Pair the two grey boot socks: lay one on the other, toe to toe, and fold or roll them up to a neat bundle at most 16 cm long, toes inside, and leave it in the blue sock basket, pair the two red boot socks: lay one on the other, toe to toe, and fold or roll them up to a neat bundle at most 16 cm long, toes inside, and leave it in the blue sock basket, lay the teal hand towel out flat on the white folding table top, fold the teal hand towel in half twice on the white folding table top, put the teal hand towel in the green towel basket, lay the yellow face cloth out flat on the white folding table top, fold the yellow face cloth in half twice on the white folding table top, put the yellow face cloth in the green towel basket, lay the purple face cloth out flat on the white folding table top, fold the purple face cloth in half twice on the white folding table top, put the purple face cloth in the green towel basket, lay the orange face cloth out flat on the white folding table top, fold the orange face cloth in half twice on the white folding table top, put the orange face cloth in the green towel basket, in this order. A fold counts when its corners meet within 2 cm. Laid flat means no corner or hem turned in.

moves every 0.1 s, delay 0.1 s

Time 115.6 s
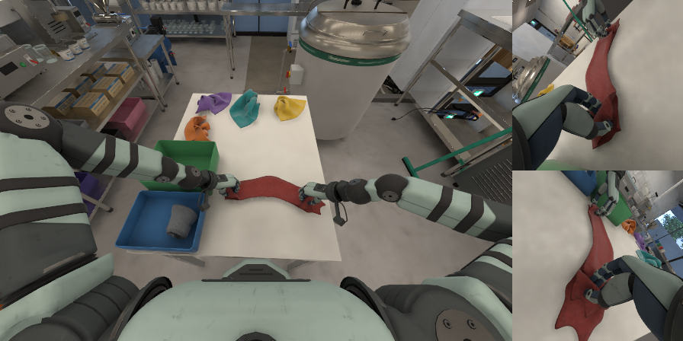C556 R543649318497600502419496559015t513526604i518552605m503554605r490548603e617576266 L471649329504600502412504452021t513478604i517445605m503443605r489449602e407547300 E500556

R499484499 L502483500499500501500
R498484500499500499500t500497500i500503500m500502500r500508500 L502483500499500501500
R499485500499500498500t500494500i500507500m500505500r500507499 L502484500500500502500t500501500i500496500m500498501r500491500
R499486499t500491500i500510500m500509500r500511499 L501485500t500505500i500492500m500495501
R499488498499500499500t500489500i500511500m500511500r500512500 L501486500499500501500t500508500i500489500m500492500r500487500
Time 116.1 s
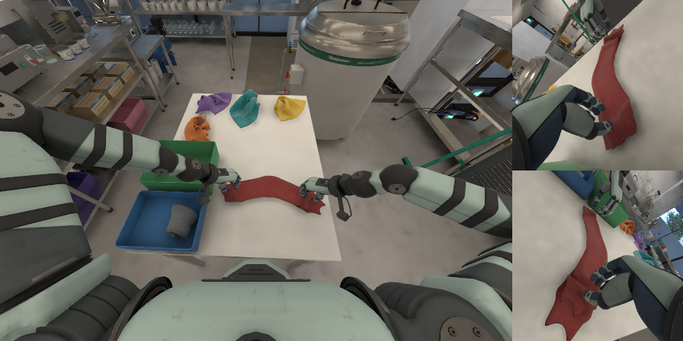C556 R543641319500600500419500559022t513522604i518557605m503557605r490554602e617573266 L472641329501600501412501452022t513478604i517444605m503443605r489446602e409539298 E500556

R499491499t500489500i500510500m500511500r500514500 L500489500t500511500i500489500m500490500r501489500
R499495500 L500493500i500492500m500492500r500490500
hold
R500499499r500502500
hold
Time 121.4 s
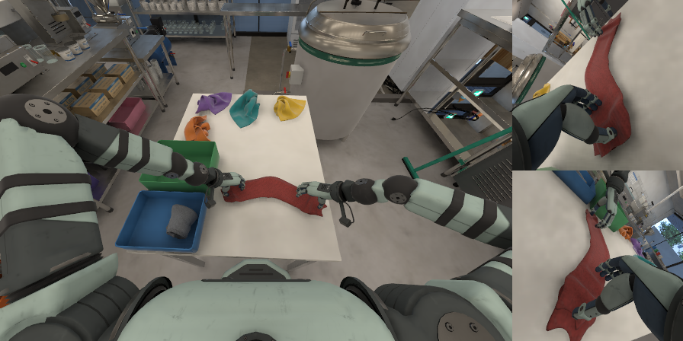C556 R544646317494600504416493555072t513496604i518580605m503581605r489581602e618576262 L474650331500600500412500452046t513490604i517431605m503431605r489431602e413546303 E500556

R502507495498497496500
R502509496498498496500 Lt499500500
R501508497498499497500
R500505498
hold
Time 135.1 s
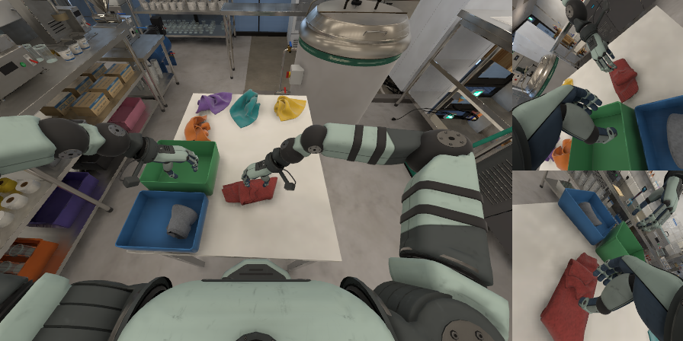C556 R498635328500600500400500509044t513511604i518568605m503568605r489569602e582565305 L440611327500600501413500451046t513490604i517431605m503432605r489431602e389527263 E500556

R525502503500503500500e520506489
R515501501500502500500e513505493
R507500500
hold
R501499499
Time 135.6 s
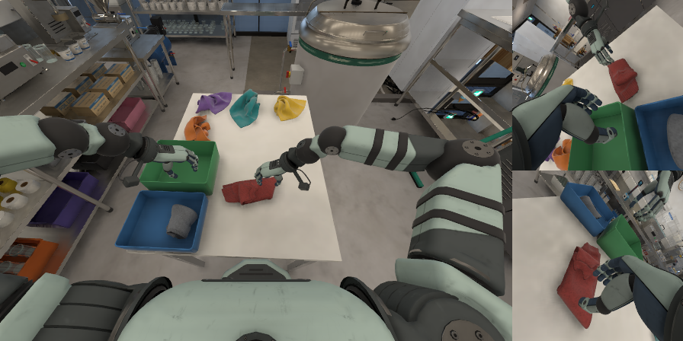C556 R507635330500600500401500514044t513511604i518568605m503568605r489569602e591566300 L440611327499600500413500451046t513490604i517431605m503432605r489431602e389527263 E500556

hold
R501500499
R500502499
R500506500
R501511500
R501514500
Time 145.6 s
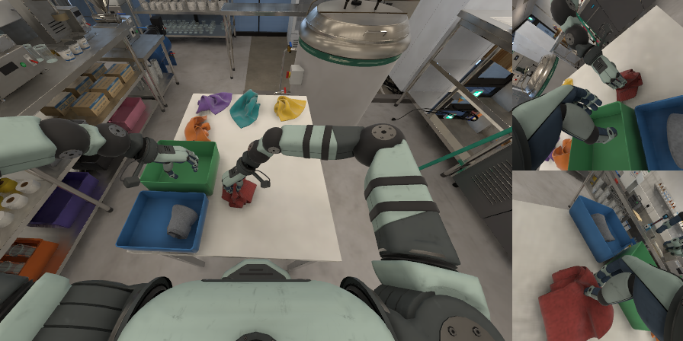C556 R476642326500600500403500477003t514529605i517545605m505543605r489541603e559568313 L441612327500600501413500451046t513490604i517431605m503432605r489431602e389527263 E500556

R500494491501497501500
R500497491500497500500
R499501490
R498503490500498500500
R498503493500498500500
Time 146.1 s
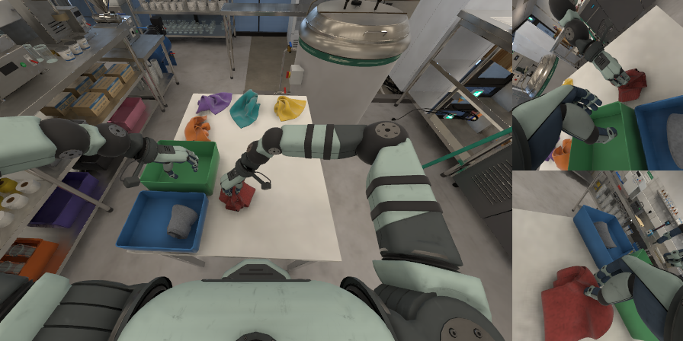C556 R476640322500600500404500472003t514529605i517545605m505543605r489541603e559567312 L441612327500600501413500451046t513490604i517431605m503432605r489431602e389527263 E500556

R499502495
hold
R501500498
hold
hold
hold
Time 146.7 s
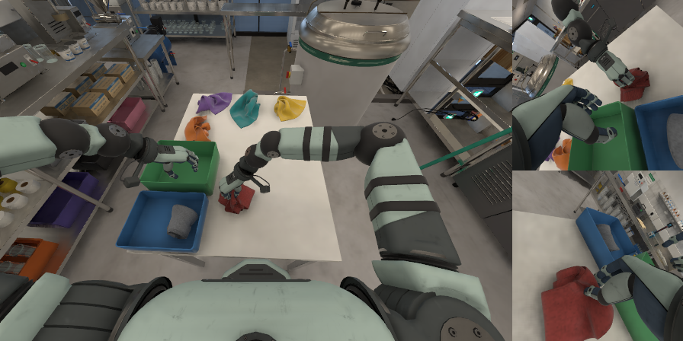C556 R475641320500600500404500471003t514529605i517545605m505543605r489541603e559567313 L441612327500600501413500451046t513490604i517431605m503432605r489431602e389527263 E500556

R500500499500499500500t503534482i499482492m499491495r499500500
R499500498500498500500t501517493i500496498m499503499r499508500
R499500498500498500500t499495499i500512500m499514500r499522501
R499500498500498501500t499486500i500516500m499518500r500519500
R499500498500498501500t499482500i500518499m499517499r501512499
R499500498500498500500i500511500m499510500r502507498
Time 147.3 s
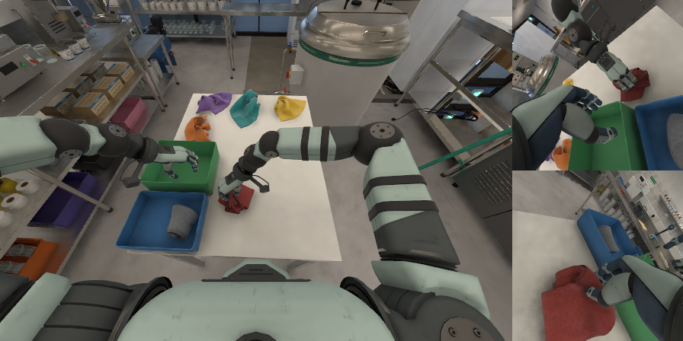C556 R474642320500600500405500468016t513526604i517555605m504554605r488557604e558568313 L441612327500600501413500451046t513490604i517431605m503432605r489431602e389527263 E500556

R499500498500498500500t499495500i500504500m500504500r501504499
R499500499500498500500
hold
Rt500501500i500499500
hold
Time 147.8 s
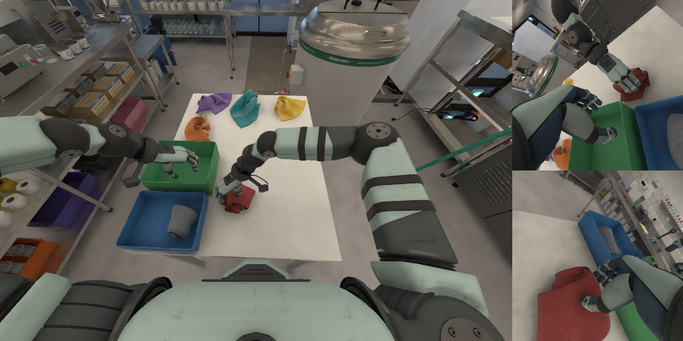C556 R473642320500600500406500465038t512514604i518564605m503564605r489564602e556568313 L441612327500600501413500451046t513490604i517431605m503432605r489431602e389527263 E500556

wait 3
R497499497t500496500i500504500m500504500r500504500
R493499495t500494500i500507500m500507500r500507500
R488498492t500494500
R486497491501501500500e487503500
R489492493501502500500e492500500
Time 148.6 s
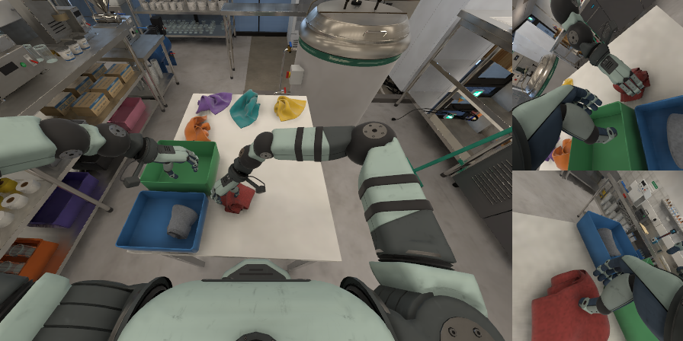C556 R470642318500600500406500465047t512510604i518569605m503570605r489569602e554568313 L441612327499600501413500451046t513490604i517431605m503432605r489431602e389527263 E500556

R495486495500502500500e499496500
R499478498500503500500
R502475499500504500500
R503477499500506500500
R506482499500508500500
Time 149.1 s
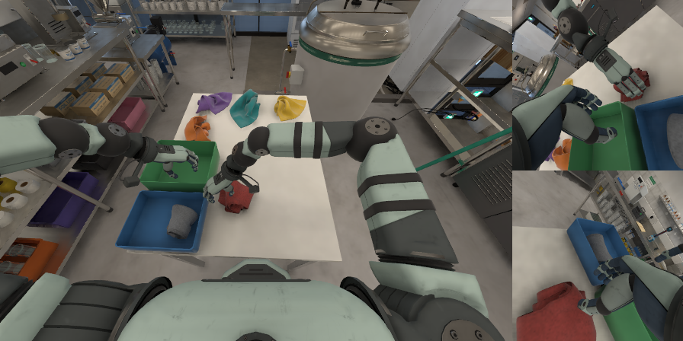C556 R467633317500600500405500470050t512508604i518571605m503571605r489571602e553564313 L441611327499600501413500451046t513490604i517431605m503432605r489431602e389527263 E500556

R511486501500508500500
R517488503500509500500
R523489503500509500500
R527490504500509500500
R528493504500508500500e527499493
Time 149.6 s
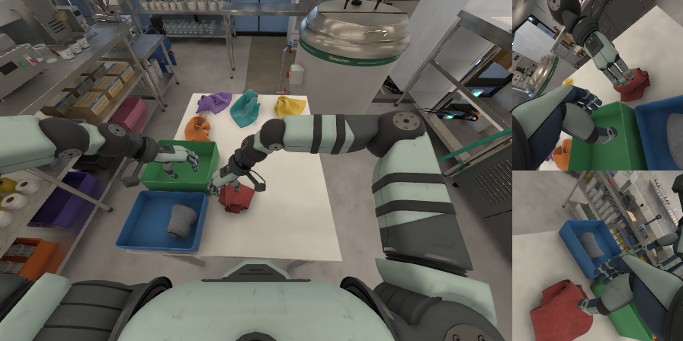C556 R474626318500600501401500485050t512508604i518571605m503571605r489571602e562559311 L441612327500600500413500451046t513490604i517431605m503432605r489431602e389527263 E500556

R526496504500507500500e526504494
R520498502500505500500e518503495
R513499501500503500500
hold
hold
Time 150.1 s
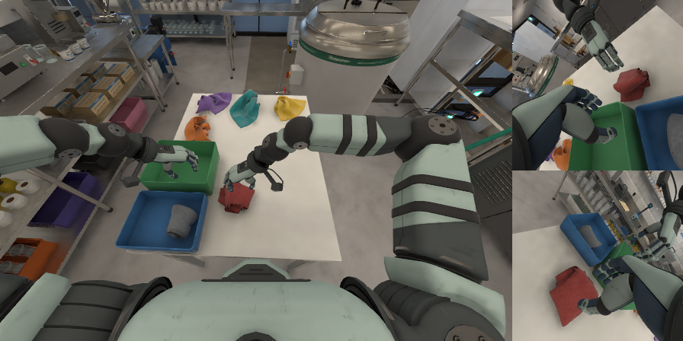C556 R485624320500600501400500496050t512508604i518571605m503571605r489571602e573559308 L440611327499600501413500451046t513490604i517431605m503432605r489431602e389527263 E500556

R501500499
hold
R502499499 Lt500502500i500499500m500498500r500498500
R504498500500501500500 L503499499500501500500t500505500i500495500m500495500r500495500
R509497501500503500500 L506499498500502500500t500508500i500492500m500491500r500492500
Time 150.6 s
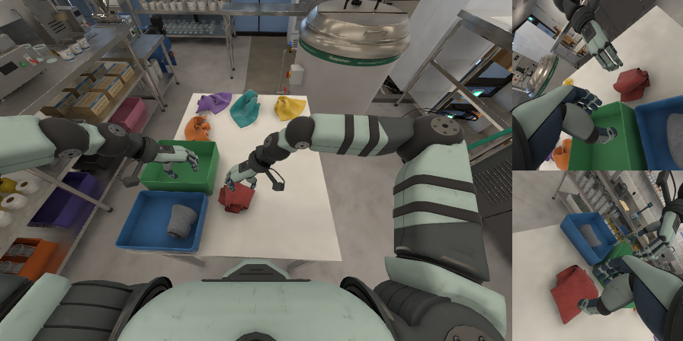C556 R485624320500600501400500496050t512508604i518571605m503571605r489571602e574559307 L440611327500600501413500451046t513490604i517431605m503431605r489431602e389527263 E500556

R517495502500505500500 L511500497500505500500t500511500i500490500m500489500r500490500
R526493503500508500500 L516500496500507500500t500512500i500489500m500489500r500489500
R533492504500510500500 L521500496500510500500t500512500i500490500m500489500r501491500
R536492504499511500500 L523501495500511500500t500509499i500492499m500490500r501492500
R537491504499511500500 L523502495499511500500i500495499m500494500r500495500
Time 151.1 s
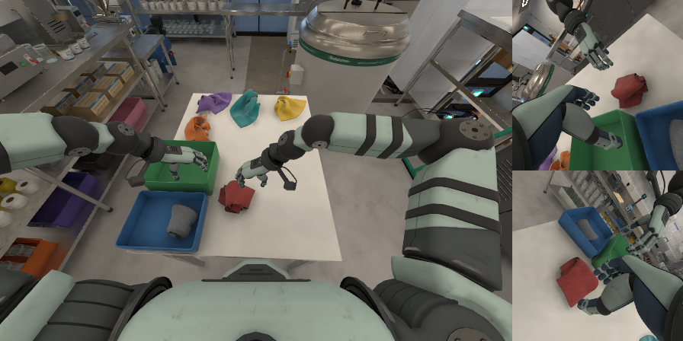C556 R495621322500600501400500507050t512508604i518571605m503571605r489571602e583558303 L447612326500600500408500461077t512505604i518416606m503417606r489417602e392526267 E500556

R537491503500511500500e530502479 L522503495499511499500i500497499r500495500
R537491502500511500500 L522504495500511499500
R537492502500511500500 L523504494500511500500
R537492501500510500500 L523505494500512500500
R536493500500510500500 L523507495500512499500
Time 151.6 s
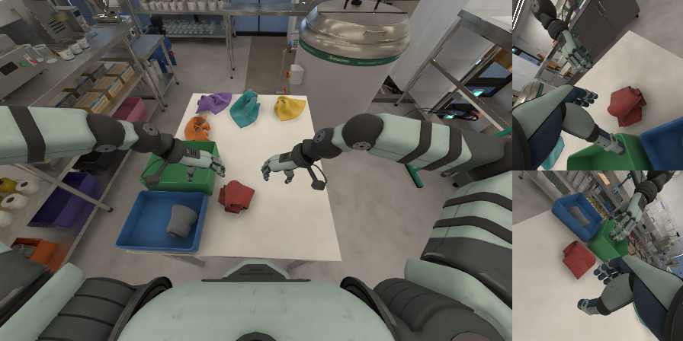C556 R515617323500600500404500528050t512508604i518571605m503571605r489571602e599558290 L458614324500600500402500480081t512510603i518411604m503411606r490410602e398525275 E500556

R536492500500510500500 L522511495500512499500
R537493500500509500500 L522514495500513500500
R537493499500509500500 L522518494500513500500
R537493497500509499500 L522520494500512500500
R533494496500508499500 L520520494500511500500
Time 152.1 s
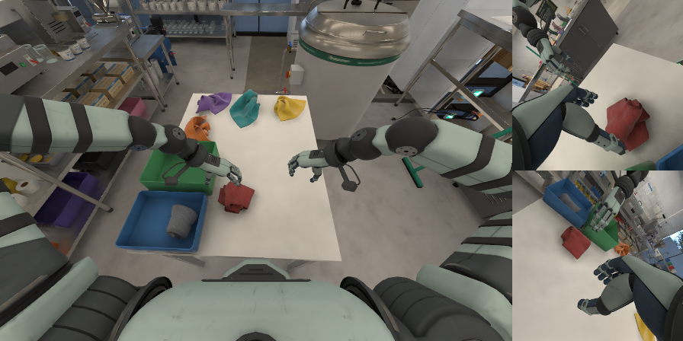C556 R534614323499600500410499544050t512508604i518571605m503571605r489571602e611559275 L470620322500600499400500503081t512510603i518411604m503411606r490410602e407527286 E500556

R528495496500507500500 L517518495501509499500
R519496497500505500500 L511513497501506499500
R511497498500503500500 L506508497500504500500
R505498499 L502503498500502500500
hold
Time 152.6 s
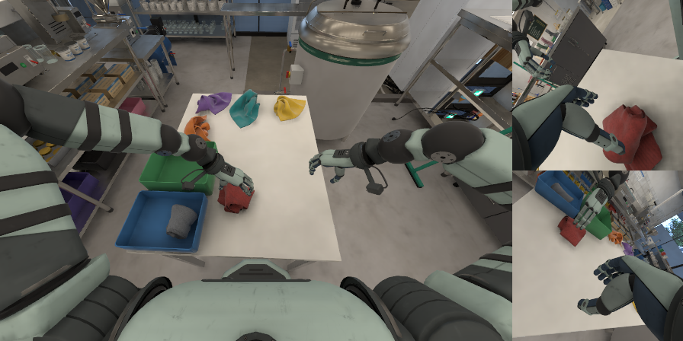C556 R547612322499600500416500554050t512508604i518571605m503571605r489571602e616562264 L478629320500600500402500518081t512510603i518411604m503411606r490410602e414531295 E500556

hold
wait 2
L499500499
R498499499 L498500499
R497499499
L498499499
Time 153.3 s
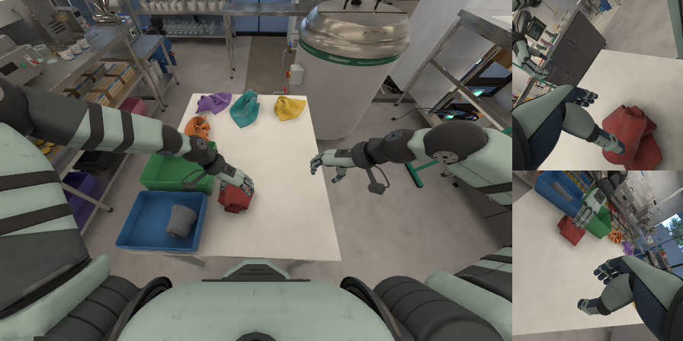C556 R547611322500600500416500554050t512508604i518571605m503571605r489571602e616562264 L478629320500600500402500518081t512510603i518411604m503411606r490410602e414532295 E500556

hold
hold
L499502499
L499506500
L500511500
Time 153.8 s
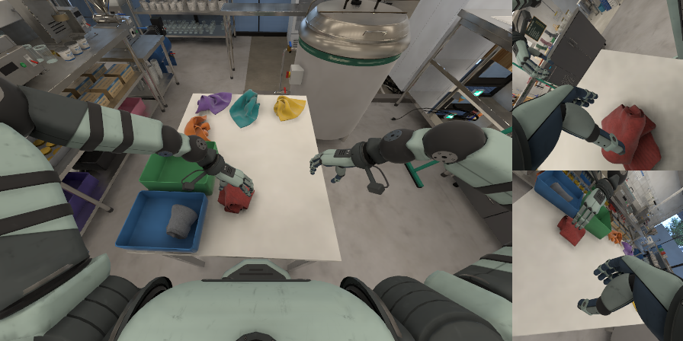C556 R547611322500600500416500554050t512508604i518571605m503571605r489571602e616562264 L478630320500600500402500518081t512510603i518411604m503411606r490410602e414532295 E500556

L500515501
L500519501500501500500e502516511
L500521501
L500522501
L499521501
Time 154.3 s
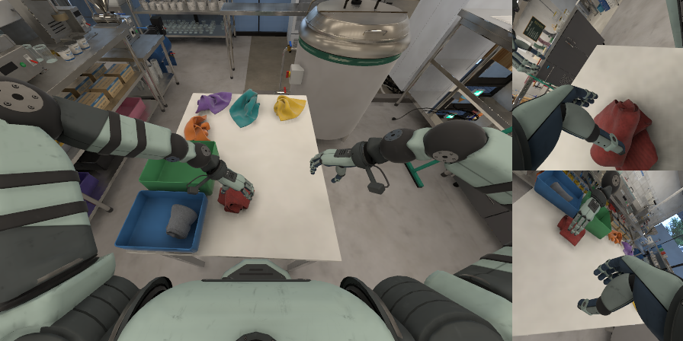C556 R547611322500600500416500554050t512508604i518571605m503571605r489571602e616562264 L478639321500600500402500519081t512510603i518411604m503411606r490410602e416537300 E500556

L499519500
L500517500
L500513500
L500508500
hold
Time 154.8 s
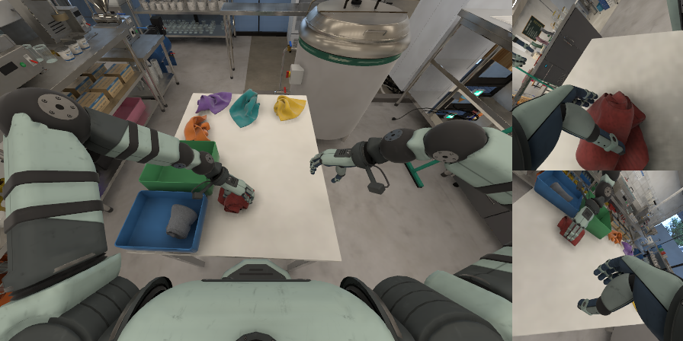C556 R547611322500600500416500554050t512508604i518571605m503571605r489571602e616562264 L478648321500600500402500519081t512510603i518411604m503411606r490410602e418544304 E500556

hold
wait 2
L499500499
L499501499
L499502499
L499502500
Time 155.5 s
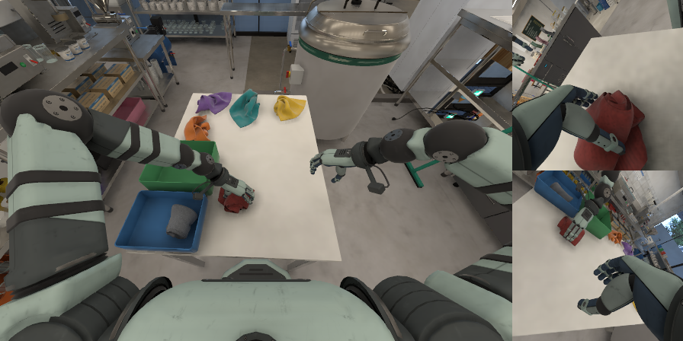C556 R547611322500600500416500554050t512508604i518571605m503571605r489571602e616562264 L478649322500600500402500519081t512510603i518411604m503411606r490410602e418545305 E500556

L500502499
L500502499
L499502499
L499502499t501500500
L499502499
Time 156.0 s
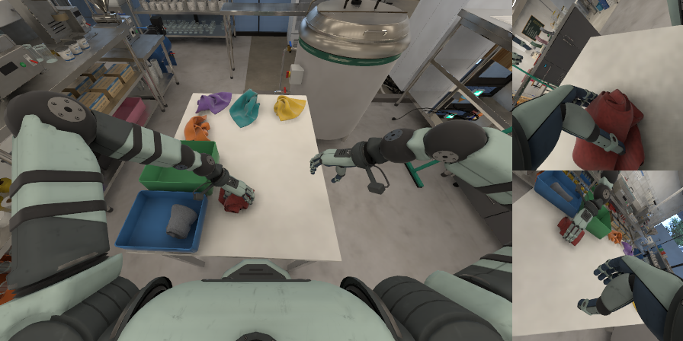C556 R547611322500600500416500554050t512508604i518571605m503571605r489571602e616562264 L478650322500600500402500519081t512510603i518411604m503411606r490410602e418546305 E500556

L500502499
hold
L499501499
hold
Lt500499500
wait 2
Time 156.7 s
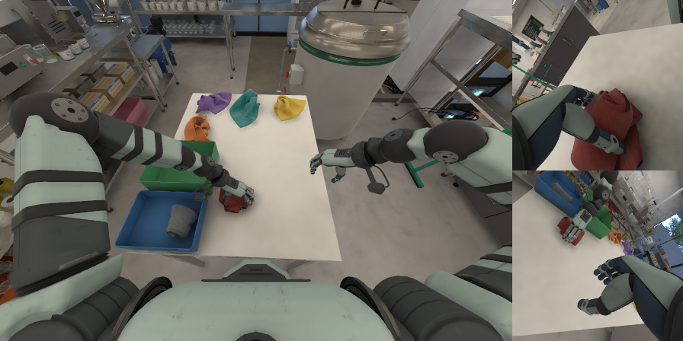C556 R547611322500600500416500554050t512508604i518571605m503571605r489571602e616562264 L478651322500600500402500519081t513511603i518411604m503411606r490410602e419547306 E500556

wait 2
Lt500491502i500503501m500502500r500503500
L500501499t500489502i500505501m500505500r500505500
Li500505501r500505500
Lt500492501i500503500m500504500r500505500
L499502499t500493501i500500499m500504500r500505500
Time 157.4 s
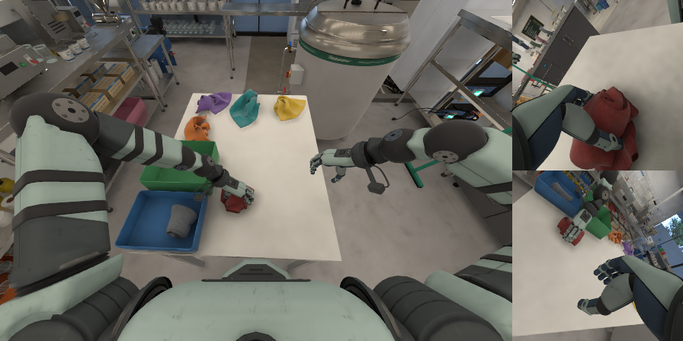C556 R547611322500600500416500554050t512508604i518571605m503571605r489571602e616562264 L478651322499600500402499519076t513505604i517418606m503415606r490414602e419547306 E500556

Lt500493501i500498499m500504500r500505500
Lt500494500i500497498m500504499r500505500
L500501499i500497498m500504499r500505500
Lt500494500i500495498m500505500r500505500
Lt500493501i500492498m500506501r500505500
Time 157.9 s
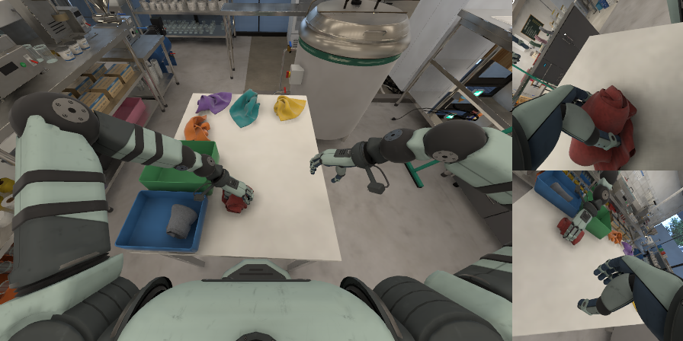C556 R547611322500600500416500554050t512508604i518571605m503571605r489571602e616562264 L478651322499600500402499519068t512501604i517421607m503421605r490421602e419547306 E500556

L499502499t500493501m500506501r500505500
Lt500493500m500505500r500505500
L499501499m500505499r500505500
Lm500505500r500505500
Lt501493500m500505500r500505500
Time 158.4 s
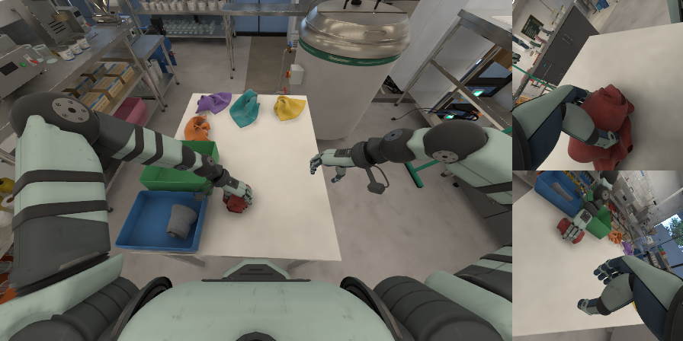C556 R547611322500600500416500554050t512508604i518571605m503571605r489571602e616562264 L478651322499600500402499519064t512497604i517413605m503428605r490429602e419546306 E500556

Lm500505500r500505500
L500502499t500493501m500505500r500505500
Lt500493501m500505500r500505500
Lm500505500r500505500
L499501499t500495500m500505500r500505500
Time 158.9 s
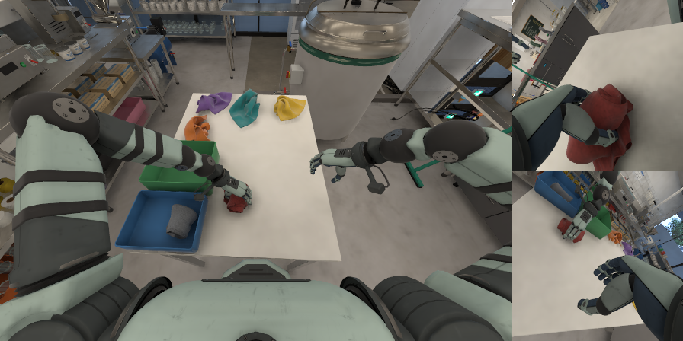C556 R547611322500600500416500554050t512508604i518571605m503571605r489571602e616562264 L478651322499600500402499519059t512495604i517413605m503435605r490436602e419547306 E500556

Lt501500500m500505500r500505500
L499502499t500501500m500505500r500505500
Lm500505500r499505500
Lm500505500r499505500
Lm500506500r500505500
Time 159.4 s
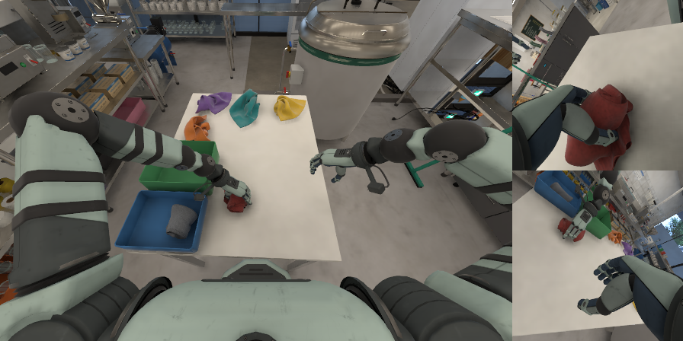C556 R547611322500600500416500554050t512508604i518571605m503571605r489571602e616562264 L478651322499600500402499519055t512495604i517413605m503441605r490442602e419546306 E500556

Lm500506500r500505500
Lm500506500r500505500
Lm500506499r500506500
Lm500506499r500506500
Lm500506499r500506500
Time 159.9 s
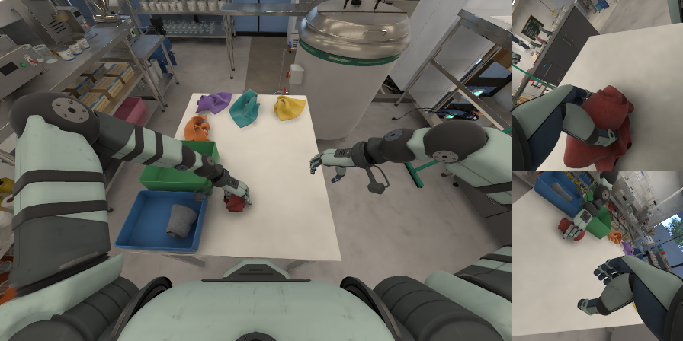C556 R547611322500600500416500554050t512508604i518571605m503571605r489571602e616562264 L478651322499600500402499519052t512495604i517413605m503448606r489449603e419546306 E500556

Lm500506500r500506499
Lt500499500m500506500r500506499
Lm500506499r500506500
Lm500507499r500505500
Lm500507499r501505500
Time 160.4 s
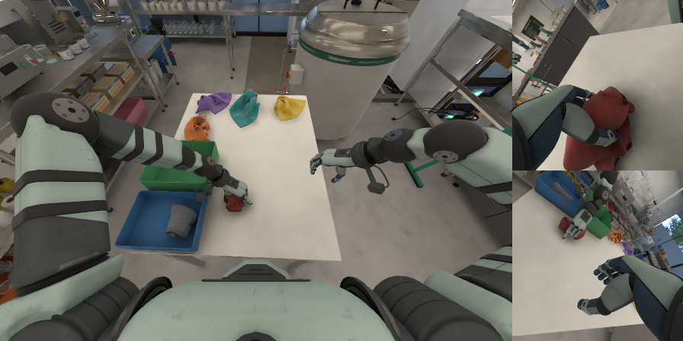C556 R547611322500600500416500554050t512508604i518571605m503571605r489571602e616562264 L478651322499600500402499519049t512496604i517413605m503455606r489457602e419546306 E500556

Lt500497500m501503499r500499500
Lt500490500i500504501m501503498r500481499
L498503499t501484499i500508502m501504497r500481499
Lt501481499i500509502
L499502499t501482498i500507501m501507497r501496500
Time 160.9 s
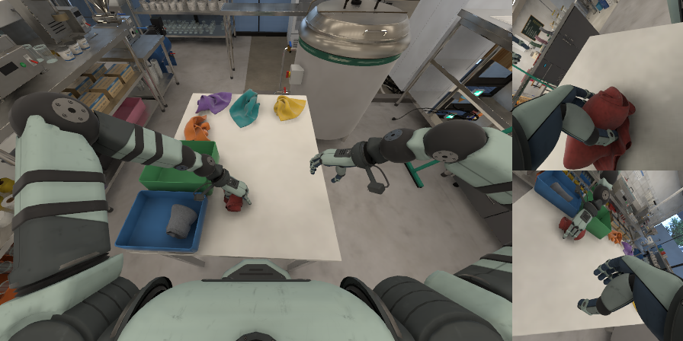C556 R547611322500600500416500554050t512508604i518571605m503571605r489571602e616562264 L478651322499600500402499519044t513493604i517417606m503457606r489447602e419547306 E500556

Lt501484498i500506500m501508497r500501500
Lt500487498r500503500
L499501498t500488498i500503499m500508497r500504500
L499501498i500502500
Li500502500r500503500
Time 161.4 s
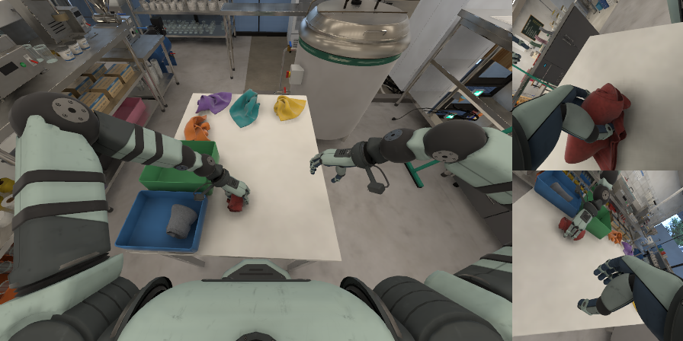C556 R547611322500600500416500554050t512508604i518571605m503571605r489571602e616562264 L478651322499600500402499519028t514483604i517426607m504459606r489445602e419546306 E500556

L499502499t500488498i500502500
Lr500502500
Li500502499
Lt500488498r500502500
Li500501500
Lt500486497i500502500r500503500
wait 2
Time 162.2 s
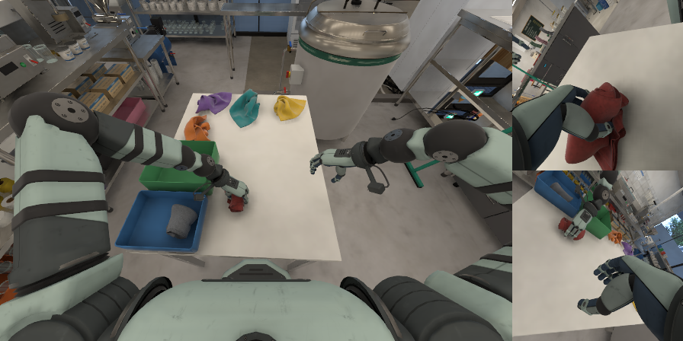C556 R547611322500600500416500554050t512508604i518571605m503571605r489571602e616562264 L478651322500600500402500519024t514481604i517431606m503458607r489450602e419547306 E500556

L500501499t500486497i500502500r500502500
hold
hold
L499502499r500501500
Li500501500
hold
Lt499487497r500501500
Lt500486497
hold
Li500501500r500501500
hold
Lr500501500
L499501499t499486497
hold
L500502499i500501499r500501500
hold
Lt499486496
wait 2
L499498499
L499493499
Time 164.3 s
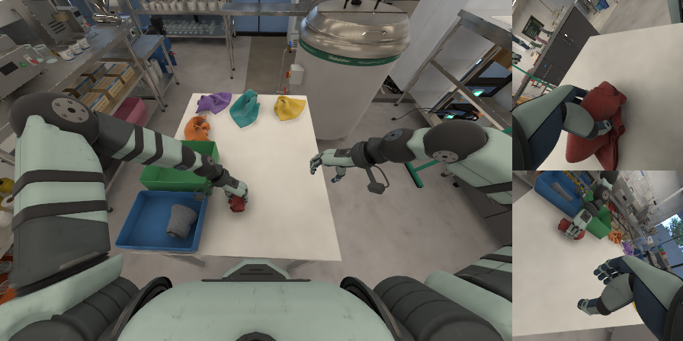C556 R547611322500600500416500554050t512508604i518571605m503571605r489571602e616562264 L478651322500600500402500519019t515478604i517435605m503457607r489454603e419546306 E500556

L499485498
L499478498
L499472498
L498469497
L497468495500499500500
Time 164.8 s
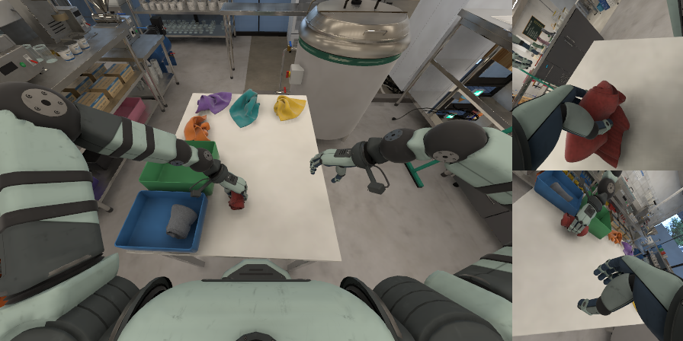C556 R547611322500600500416500554050t512508604i518571605m503571605r489571602e616562264 L478642321500600500402500519018t515476604i517435605m503456608r489454603e417540302 E500556

L495469493500498500500
L491470490500498500500
L487472487500498500500
L486475486500497500500
L487479486
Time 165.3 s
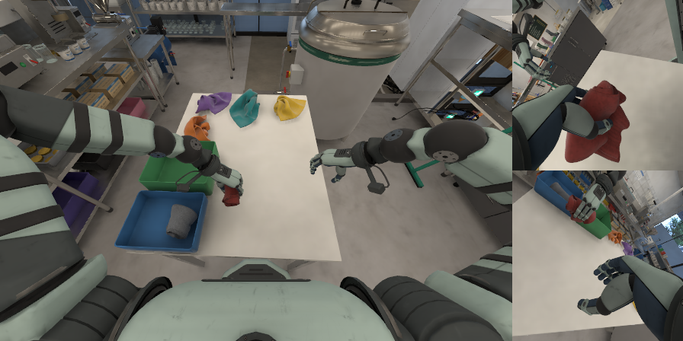C556 R547611322500600500416500554050t512508604i518571605m503571605r489571602e616562264 L475626317500600500401500516018t515476604i517435605m503456608r489454603e411529291 E500556

L490485490500499500500
L494491493
R500500500 L497496496
hold
hold
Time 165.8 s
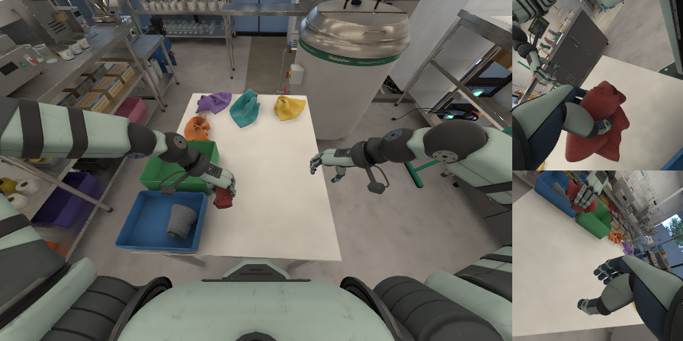C556 R547611322500600500416500554050t512508604i518571605m503571605r489571602e616562265 L471619313500600500401500514018t514476604i517435605m503456608r489454603e406525284 E500556

hold
hold
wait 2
L497499497500499500500
L494499493
L489497486500498500500
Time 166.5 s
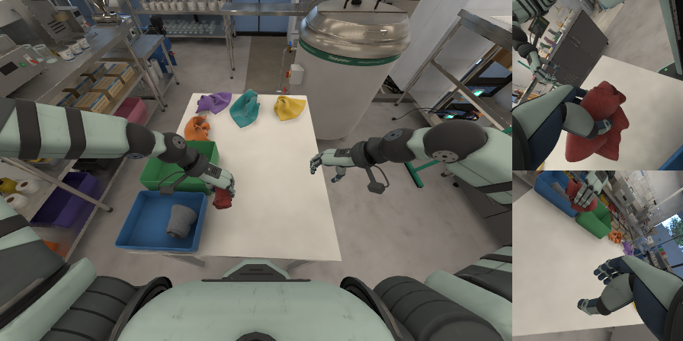C556 R547611322500600500416500554050t512508604i518571605m503571605r489571602e616562264 L470619312500600500401500514018t514476604i517435605m503456608r489454603e406525283 E500556

L485496481500498500500e483499483
L480496478500498500500
L477497478500497501500
L474498480500497501500
L473498484500497500500
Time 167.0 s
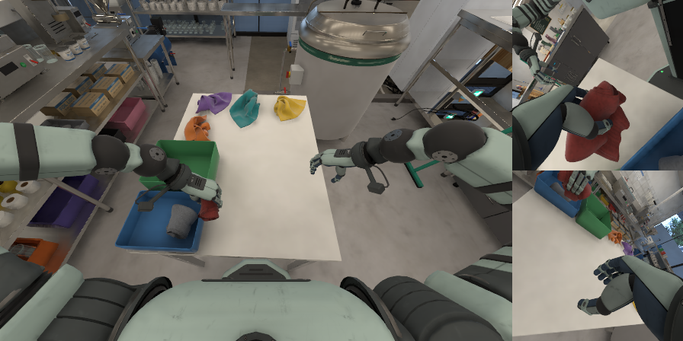C556 R547611322500600500416500554050t512508604i518571605m503571605r489571602e617562264 L461618303500600500400500510018t514476604i517435605m503456608r489454603e397524273 E500556

L471499489500497500500
L469499492500497501500
L470500494500498501500e497495479
L471501496500498500500e527472493
L470500498500497500500e539466501
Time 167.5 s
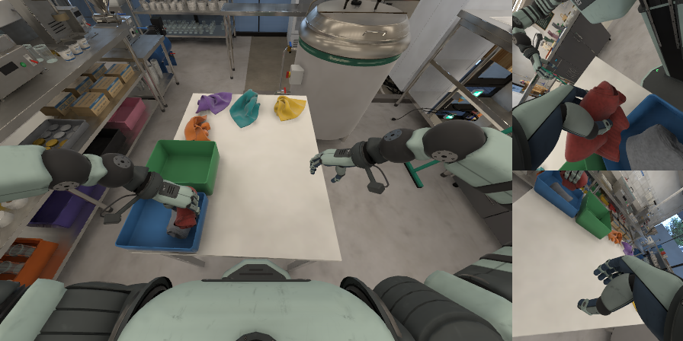C556 R547611322500600500416500554050t512508604i518571605m503571605r489571602e617562265 L446618298500600500400500505018t514476604i517435605m503456608r489454603e389525259 E500556

L468499499500497501500e530476502
L467500499500497500500e514490501
L465501499500497500500e508496502
L466502499500497500500e507497506
L467502499500497500500e508498511
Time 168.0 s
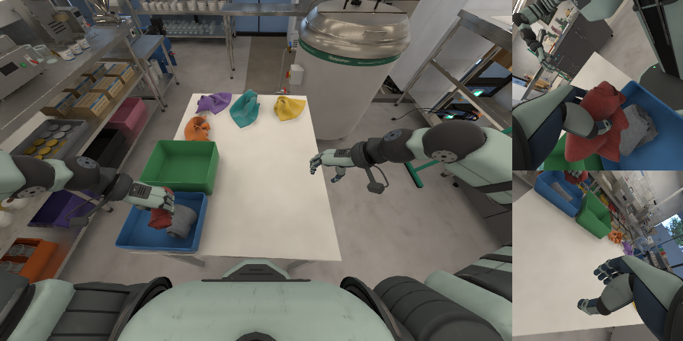C556 R547611322500600500416500554050t512508604i518571605m503571605r489571602e617562265 L428618298500600500400500500018t514476604i517435605m503456608r489454603e401514258 E500556

L467504500e507501516
L466506500e504505519
L465509500500499500500e499509522
L464513500e495514524
L468517499500499501500e490517521
